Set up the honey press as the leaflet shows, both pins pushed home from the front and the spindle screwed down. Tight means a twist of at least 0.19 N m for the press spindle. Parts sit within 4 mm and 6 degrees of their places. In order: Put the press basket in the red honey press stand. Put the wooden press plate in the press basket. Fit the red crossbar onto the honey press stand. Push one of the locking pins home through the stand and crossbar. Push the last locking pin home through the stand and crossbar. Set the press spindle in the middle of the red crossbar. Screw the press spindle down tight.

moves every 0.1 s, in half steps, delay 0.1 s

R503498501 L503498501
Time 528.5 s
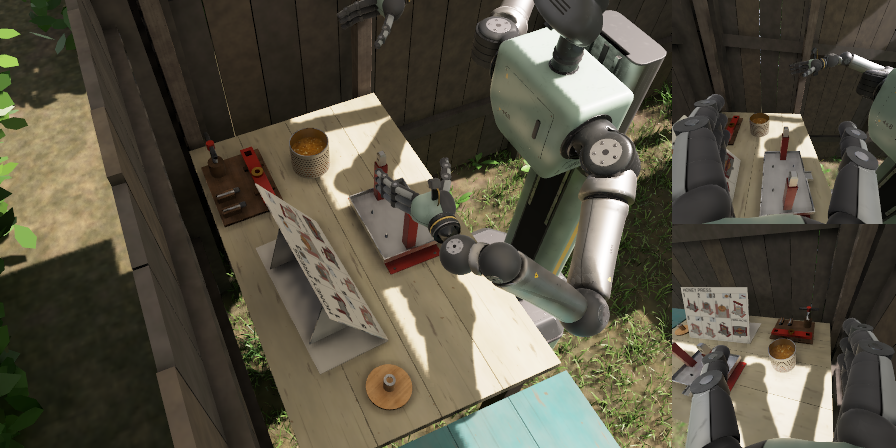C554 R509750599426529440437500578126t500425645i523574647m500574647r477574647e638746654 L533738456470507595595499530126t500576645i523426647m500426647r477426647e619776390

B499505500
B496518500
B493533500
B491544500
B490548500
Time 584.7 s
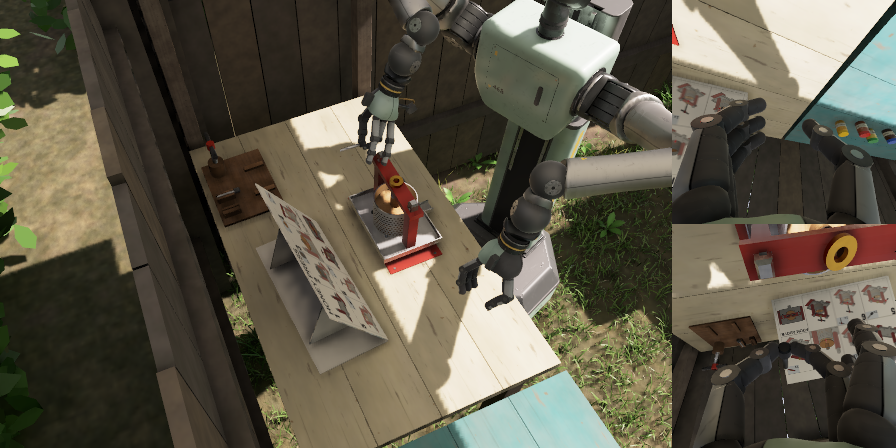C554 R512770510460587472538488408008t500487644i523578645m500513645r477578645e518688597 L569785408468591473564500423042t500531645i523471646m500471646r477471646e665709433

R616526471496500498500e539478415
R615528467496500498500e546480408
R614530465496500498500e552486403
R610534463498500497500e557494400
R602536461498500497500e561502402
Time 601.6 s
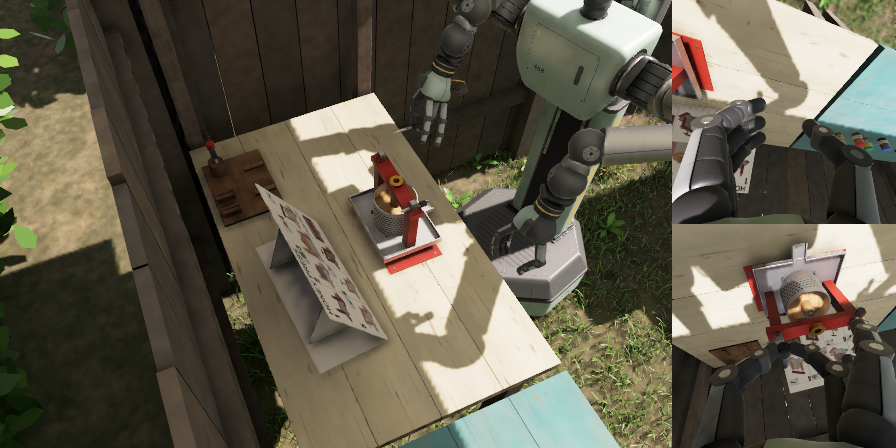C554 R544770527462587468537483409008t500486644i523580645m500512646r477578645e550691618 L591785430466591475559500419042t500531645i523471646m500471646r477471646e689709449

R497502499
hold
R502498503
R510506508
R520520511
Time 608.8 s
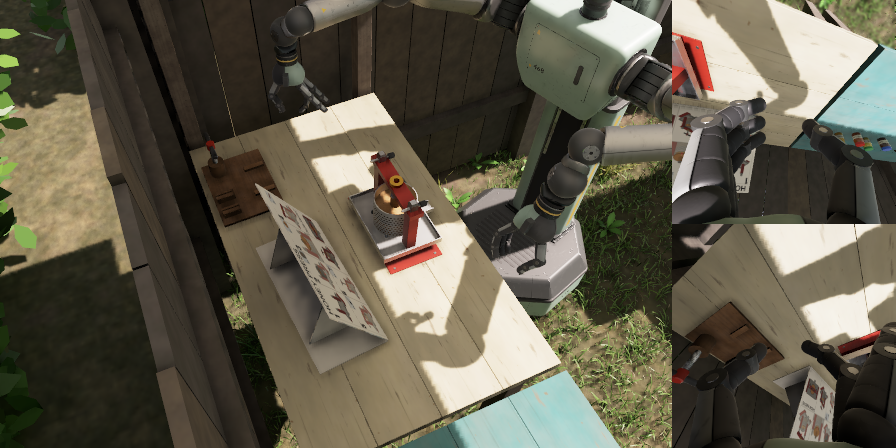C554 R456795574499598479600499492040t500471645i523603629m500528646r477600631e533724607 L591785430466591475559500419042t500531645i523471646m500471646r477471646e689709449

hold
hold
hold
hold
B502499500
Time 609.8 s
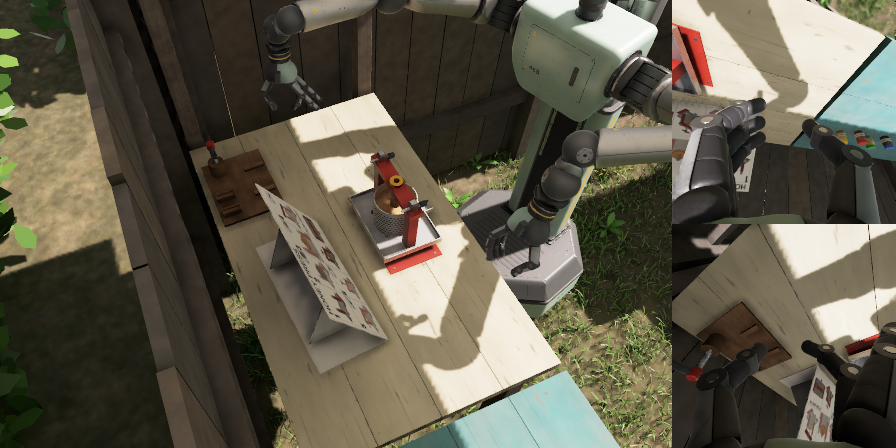C554 R449795573498598479600500492040t500471645i523603629m500528646r477600631e526726602 L586785428466590475559500419042t500531645i523471646m500471646r477471646e683709446

B545487500
B549486500
B551486501
B550487501
B548487501
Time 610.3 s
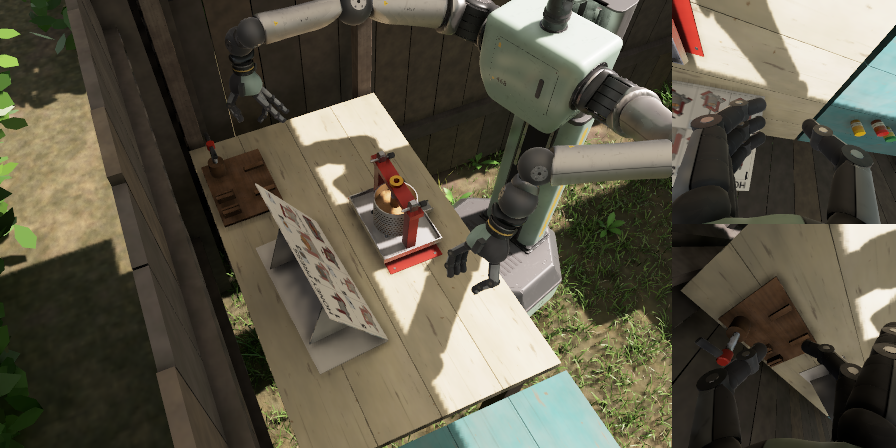C554 R424795562498598479600500492040t500471645i523603629m500528646r477600631e502726592 L561785417466591475559500419042t500531645i523471646m500471646r477471646e659709436

B544487501
B540489501
B534491500
B526493500
B517495501
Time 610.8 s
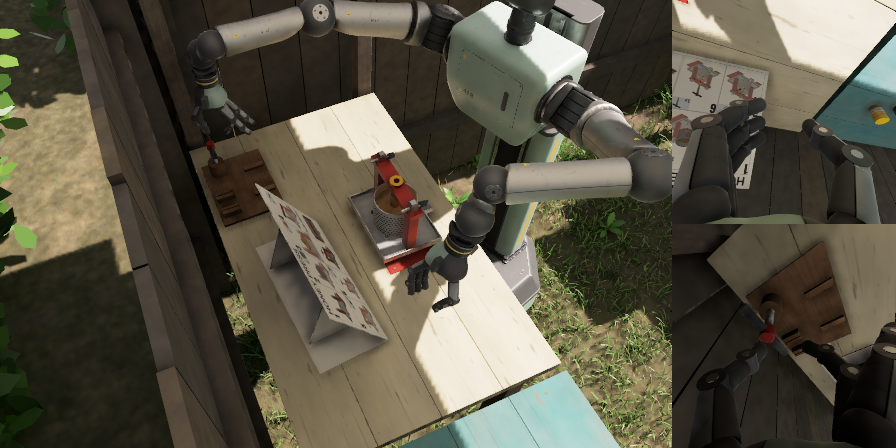C554 R402796552499598479600500492040t500471645i523603629m500528646r477600631e480726582 L539785407466591475559500419042t500531645i523471646m500471646r477471646e637709426

B508497501
hold
hold
hold
hold
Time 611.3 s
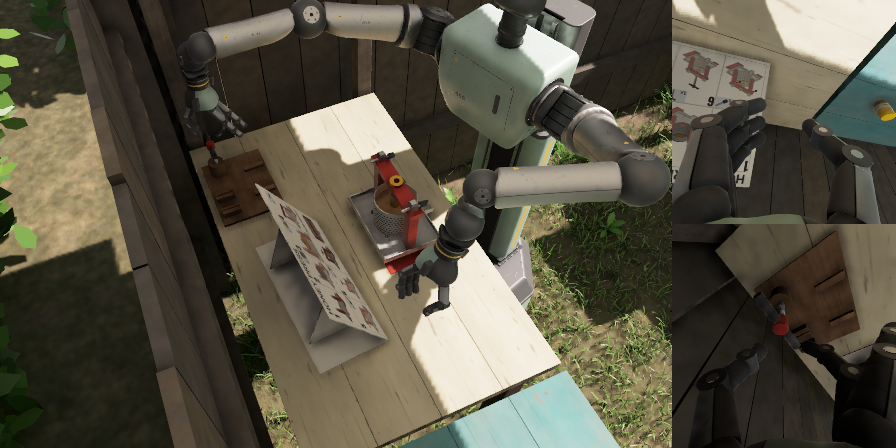C554 R398795550498598479600500492040t500471645i523603629m500528646r477600631e475725580 L536785405466591475559500419042t500531645i523471646m500471646r477471646e633709424

hold
hold
hold
hold
hold
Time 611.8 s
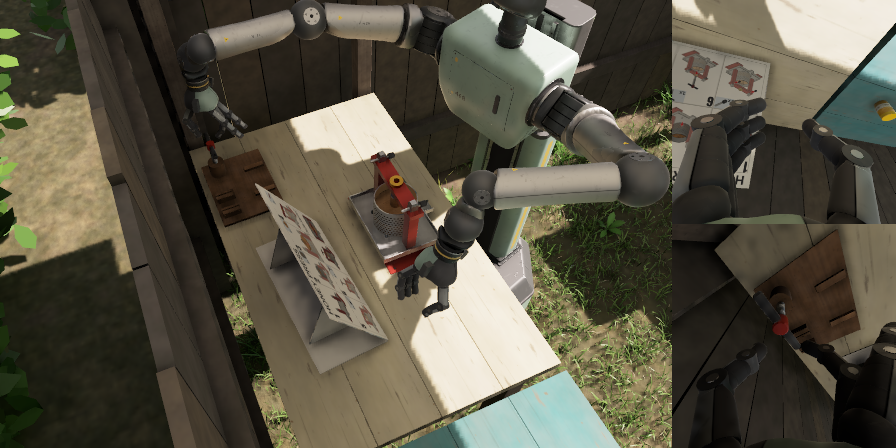C554 R397795549499598479600500492040t500471645i523603629m500528646r477600631e475726580 L535785405466591475559500419042t500531645i523471646m500471646r477471646e633709424

R505506507500502500500
R502516511500504500500
R502526511500504500500
R502532506500504500500
R503534501
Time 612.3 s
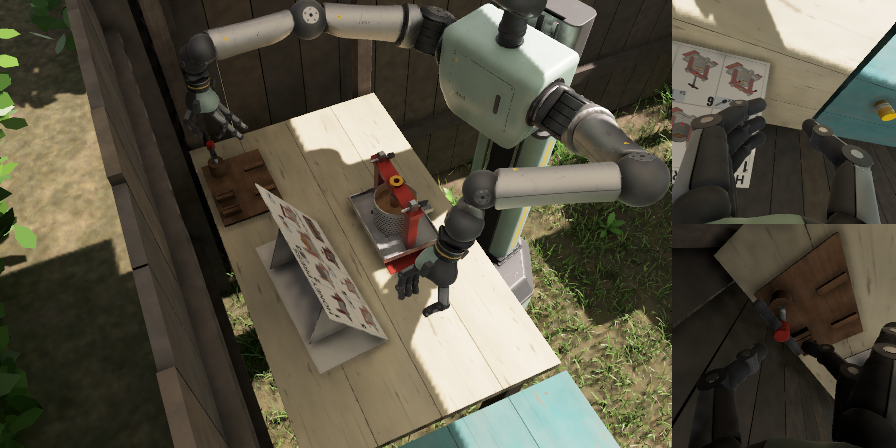C554 R397799551498598479600500490040t500471645i523603629m500528646r477600631e475727582 L535785405466591475559500419042t500531645i523471646m500471646r477471646e633709424

R504532495t500501500m500499500r500502498
R504526495t500505500m500496500
R505520497
R504512499t500505500m500496500
Rt500505500m500496500
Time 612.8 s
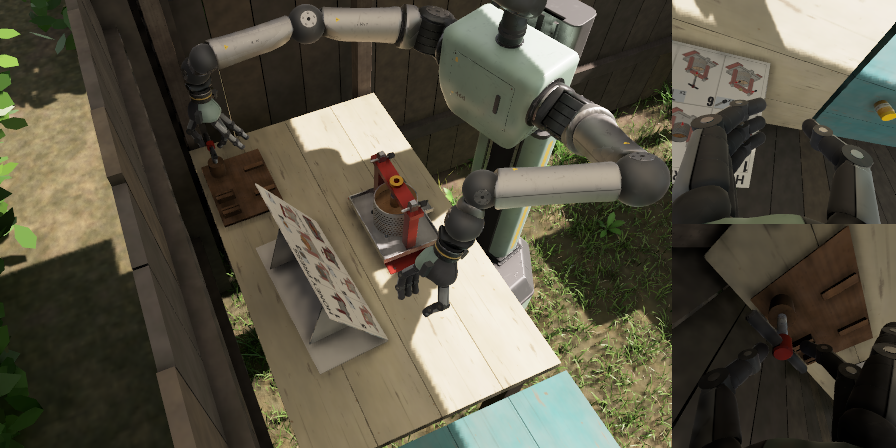C554 R397807550498598479599500489034t500474645i523603629m500525646r477600632e474732582 L535785405466591475559500419042t500531645i523471646m500471646r477471646e633709424

R506500501t500504500m500496500
Rt500504500m500496500
Rt500504500m500496500
Rt500504500m500496500
Rt500499500m500496500
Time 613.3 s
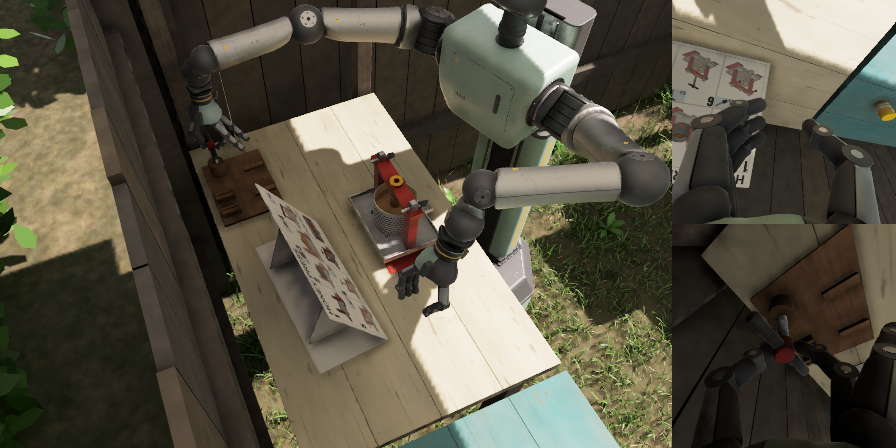C554 R397808550498598479599500489023t500479645i523603629m500520646r477600632e473732583 L535785405466591475559500419042t500531645i523471646m500471646r477471646e633709424

Rt500505499m500492498
Rt500518492i500497502m500474488r500500499
Rt500530485i500494505m500461476r500497502
Rt500532482i500494505m500457471r500495504
Rt500532482i500494505m500456470r500495504
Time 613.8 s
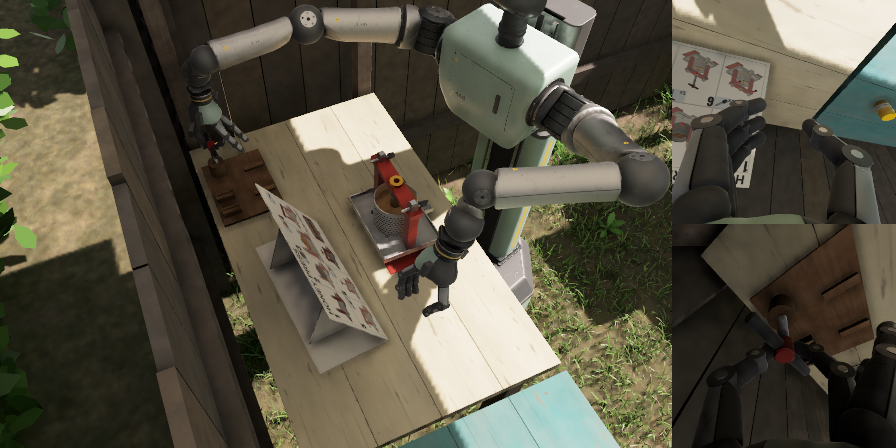C554 R397808550498598479599500489017t500482644i523598633m500517646r477595636e473732583 L535785405466591475559500419042t500531645i523471646m500471646r477471646e633709424

Ri500494505r500497502
Rt500531483i500493505r500498501
Ri500494504r500498501
Rr500496502
Ri500496502r500495503
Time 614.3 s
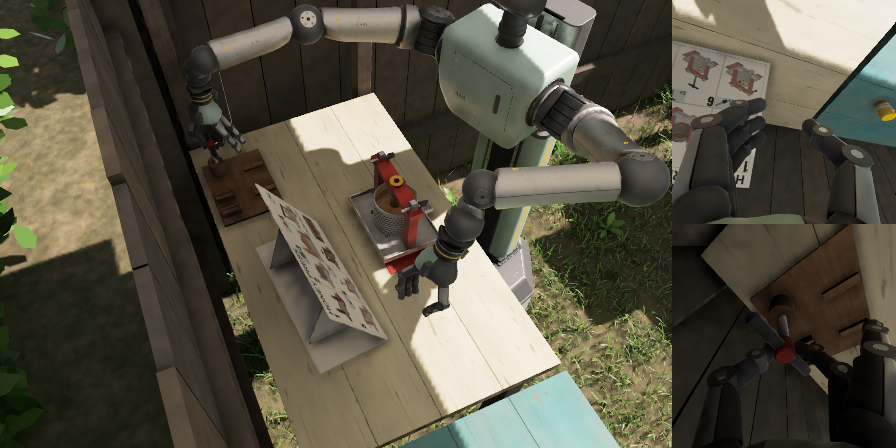C554 R397808550498598479599500489016t500483644i523589640m500517646r477589640e473732583 L535785405466591475559500419042t500531645i523471646m500471646r477471646e633709424

R508496502i500496502r500495503
Ri500495502r500495503
Ri500495503
Ri500495503
hold
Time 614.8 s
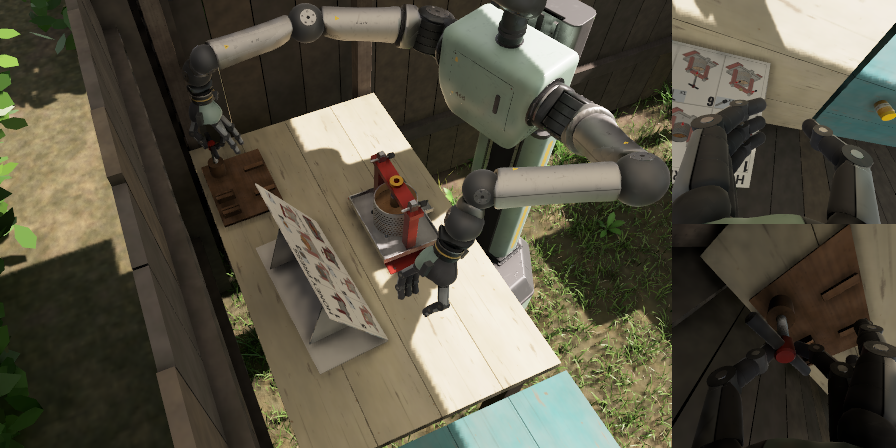C554 R397808550498598479599500489016t500483644i523583643m500517646r477582644e473732584 L535785405466591475559500419042t500531645i523471646m500471646r477471646e633709424

R507488500
R506472501
R506452501
R507438500
R511430498
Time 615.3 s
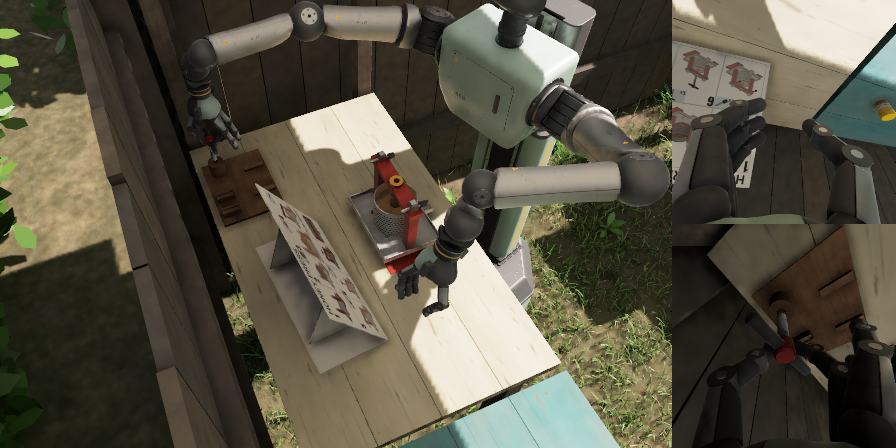C554 R397801550498598479599500489016t500483644i523580645m500517646r477582644e474729582 L535785405466591475559500419042t500531645i523471646m500471646r477471646e633709424

R517426493
R536428482e514450510
R564432463e515440543
R585432451e515442557
R593436445e521446551
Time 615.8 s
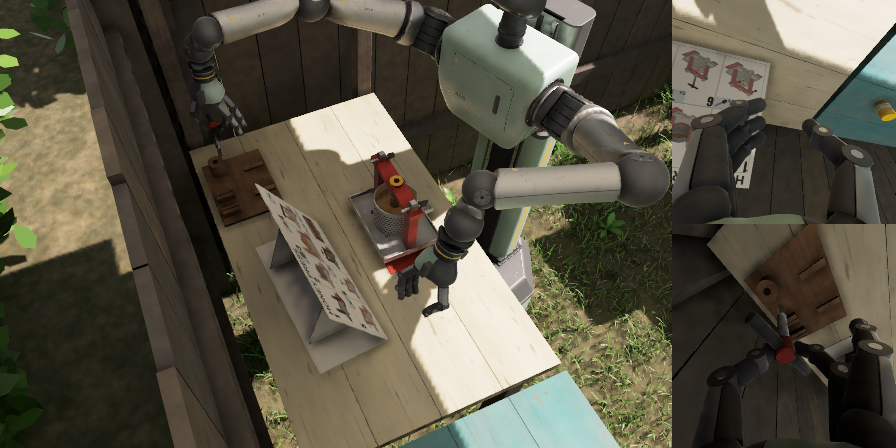C554 R407783543498598479599500489016t500483644i523580645m500517646r477582644e478716586 L535785405466591475559500419042t500531645i523471646m500471646r477471646e633709424

R597444443e525448536
R601452442e523456523
R603452441e522462514
R605454445e525460507
R606454449e524464503
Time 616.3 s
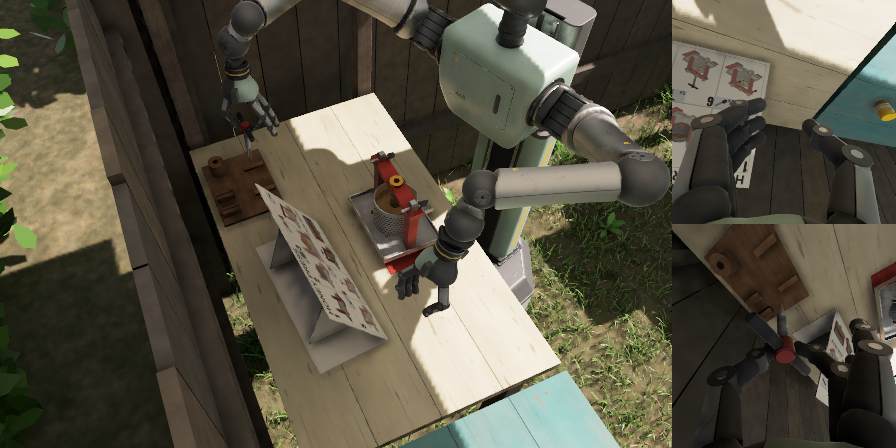C554 R433769527498598479599500489016t500483644i523580645m500517646r477582644e484703598 L535785404466591475559500419042t500531645i523471646m500471646r477471646e633709424

R606456453e528462498
R607458455e527462493
R609460457e523468491
R613462459499498498500e529464490
R612464464e531466488
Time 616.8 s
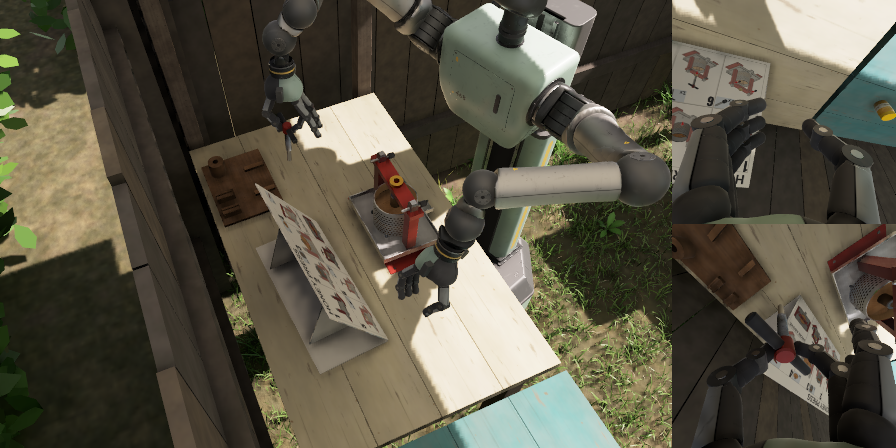C554 R463758514498598479599500489016t500483644i523580645m500517646r477582644e491692599 L535785405466591475559500419042t500531645i523471646m500471646r477471646e633709424

R615466467e526472485
R617470468e521478481
R616476471e519480478
R619480472e519482475
R617484475e518484470
